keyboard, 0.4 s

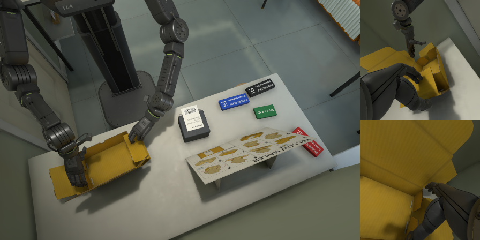R -373 875 164, -2 99 15, 12 16 -98, 81, tips 13 -31 89, 18 110 90, 4 110 91, -11 111 88, -26 105 70. L -183 906 300, -25 93 -26, 64 36 68, 47, tips 13 -10 104, 20 -69 105, 5 -69 105, -8 -33 55, -18 -33 50. Base. Camera 1740, 0 92 39, 100 0 0

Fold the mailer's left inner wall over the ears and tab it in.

R> f9 w1 L> x2
